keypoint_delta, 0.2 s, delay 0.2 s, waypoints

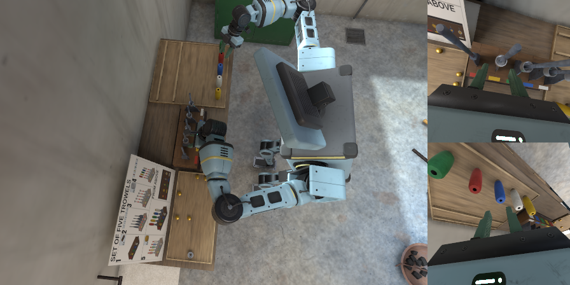R 78 1104 840, -32 91 -27, 64 0 -77, 32. L -78 1104 366, -50 87 6, 11 -1 99, 45. Base. Camera 1282, 2 95 31, 100 -2 0

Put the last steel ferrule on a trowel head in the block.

R501500500499500500499499499 L519510420502500500502500500 B500500500
